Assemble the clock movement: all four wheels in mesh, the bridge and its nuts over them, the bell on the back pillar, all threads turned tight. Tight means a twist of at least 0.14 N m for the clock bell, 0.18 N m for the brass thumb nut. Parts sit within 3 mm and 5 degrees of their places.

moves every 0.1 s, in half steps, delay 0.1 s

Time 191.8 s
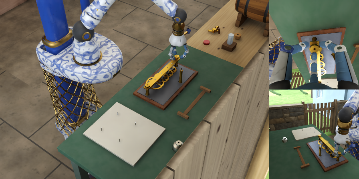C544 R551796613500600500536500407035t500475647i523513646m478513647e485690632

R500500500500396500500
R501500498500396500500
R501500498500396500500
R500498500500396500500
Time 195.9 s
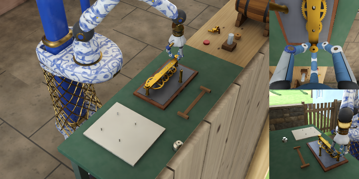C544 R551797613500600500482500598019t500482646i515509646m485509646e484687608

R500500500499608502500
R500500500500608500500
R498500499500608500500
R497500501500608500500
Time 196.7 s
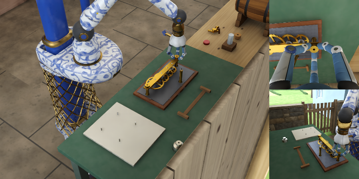C544 R551796613500600500599500510019t500482646i515509646m485509646e484687621

R497500501499608502500
R497500501500608500500
R499500502500608500500
R497500501500608500500
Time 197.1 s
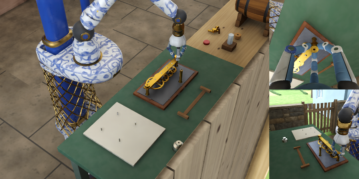C544 R551796613500600500576500434019t500482646i515510646m485510646e485689628

R497500501500608500500
R497500501500608500500
R499500502500608500500
R499500502500608500500e504516537
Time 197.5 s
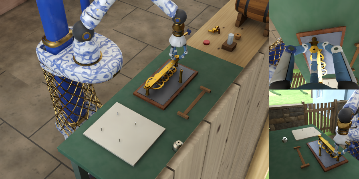C544 R551796613500600500504500400019t500483646i515509646m486510646e485691634

R497500501500608500500
R497500501500608500500
R497500501500608500500
R499500502500610500500t500516492i479490489m520487487
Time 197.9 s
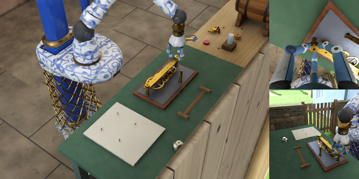C544 R551796613500600500438500422019t500482646i516509646m486510646e485693639

R497500501500610500500
R498500499499608502500i478490488e504526537
R498500499499600502500
R497500501500562500500
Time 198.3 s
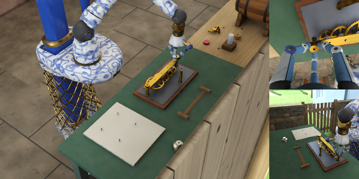C544 R551796614500600500400500501019t500482646i516509646m486509646e486699648

R497500501500522500500
hold
hold
R498498499500494500500t500513494i483493492m515491491
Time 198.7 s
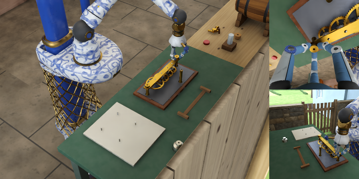C544 R551796614500600500401500512019t500482646i515509646m486509646e486700649

R498496499500488500500t500504498i494497497m505497497
R498494499500470500500t500499500i501500500m500501500
R497494501500448500500t500499500i501500500m500501500
R499496502500424500500t500499500i502501500m499501500
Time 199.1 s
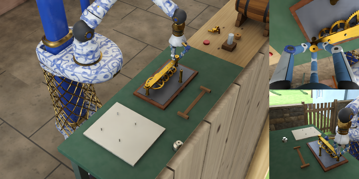C544 R551796614500600500400500496022t500480647i516510647m484510647e486699648

R500498500500404500500t500499500m499501500
R501498498500396500500t500496499i504502499m494503499e499484473
R500498500500394500500i505502500m494503500
R500500500500396500500t500497500i504501500
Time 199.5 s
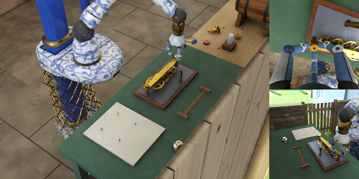C544 R551795614500600500435500424031t500476646i520512646m480512646e485694641

R499500497500396500500i502500500
R499500497500396500500m499500500
R500498500500396500500
R500500500500396500500
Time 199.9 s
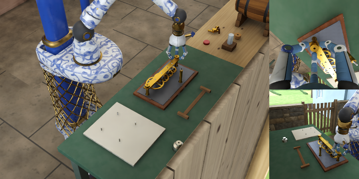C544 R551796614500600500508500400034t500475647i522512646m478513646e485690634

R500500500500396500500e500492474
R500500500502396501500
R500498500502396501500
R501498498500394500500
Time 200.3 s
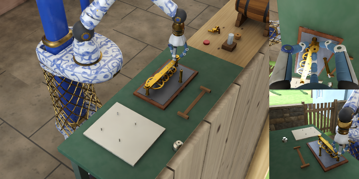C544 R551796613500600500576500435034t500475647i522512646m478513646e484688627

R500500500500396500500
R500500500500396500500
R500500500500396500500
R500500500500396500500e499496478
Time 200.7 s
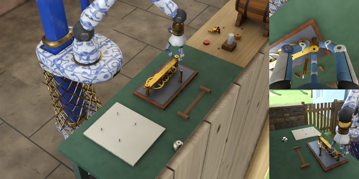C544 R551796613500600500600500508034t500475647i522512646m478513646e484687621

R500500500500396500500
R499498502500396500500
R498498499500396500500
R498498499500394500500
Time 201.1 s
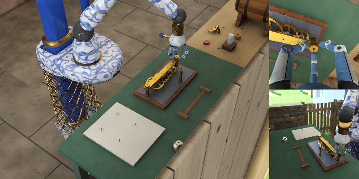C544 R550796613500600500565500576034t500475647i522512646m478513646e484686615

R500500500500396500500
R500500500500396500500e501500478
R500500500500396500500
R498500499500396500500
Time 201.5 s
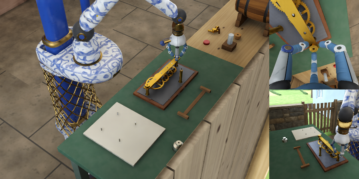C544 R550796613500600500501500600034t500475647i522512646m478513646e484686611

R498500499500396500500
R498498499500398500500
R500498500500396500500
R500502500501396498500
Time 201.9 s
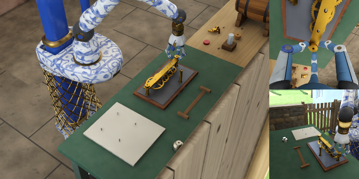C544 R550796613500600500423500564034t500475647i522512646m478513646e484687603

R500504500501400498500e499506478
R500502500500418500500
R500500500500440500500
R501502498500468500500
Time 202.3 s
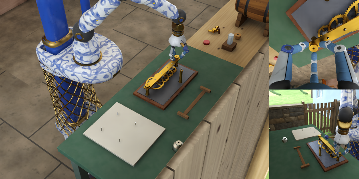C544 R550796613500600500400500507034t500475647i522512646m478513646e484688599

R498502499
hold
hold
R500498500500502500500t500503500i498499500m502499500
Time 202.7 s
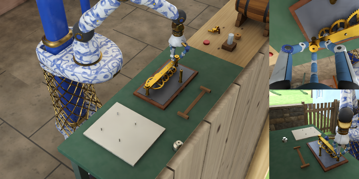C544 R550797613500600500400500503034t500475647i522512646m478513646e484688598

R502500501t500505500i496498500m504498500
R502500501500504500500t500505500
Rt500505500i496498500m504498500
R498500499500506500500t500505500i496498500m504497500
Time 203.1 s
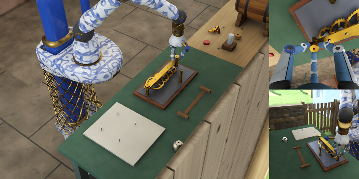C544 R550797613500600500400500505026t500479647i519511646m481511646e484689598

R498500499500512500500t500500499i496498500
R498500499500528500500t500499499i500501500m504497500
R498500499500546500500m504498500
R500500500500568500500t500506499i494497498m504497498
